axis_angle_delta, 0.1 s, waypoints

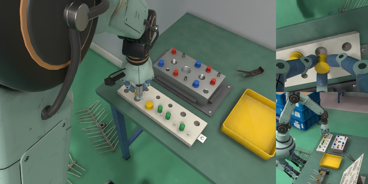R 377 148 53, 0 1 -100, 69 73 0, 17, tips 0 -15 146, 14 8 146, -16 9 146. Base. Camera 95 -108 591, 42 39 -82, 65 -76 -2

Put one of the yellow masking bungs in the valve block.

position: 4.6 -0.3 2.8; rotation: -0.05 -0.01 -1.00 9.0; gripper: 0.3; thumb: 0.0 1.2 -0.6; index: -1.5 -0.9 -0.8; middle: 1.5 -0.8 -0.8
base: 0.0 0.0 0.0
